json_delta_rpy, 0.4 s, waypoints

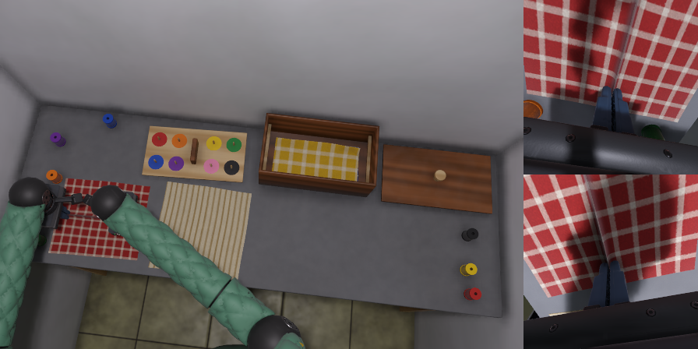R 633 249 13, 0 0 -100, 99 -12 0, 2. L 656 443 13, 0 0 -100, -99 11 0, 2. Camera 363 -103 1288, 30 -1 -95, -2 -100 1

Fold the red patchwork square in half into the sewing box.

{"right": {"position": {"x": -1.1, "y": -0.2, "z": 27.3}, "rotation": {"roll": -0.1, "pitch": -2.3, "yaw": 0.0}, "grip": 0.00}, "left": {"position": {"x": -1.4, "y": 0.1, "z": 26.5}, "rotation": {"roll": -0.2, "pitch": -2.4, "yaw": 0.0}, "grip": 0.05}}
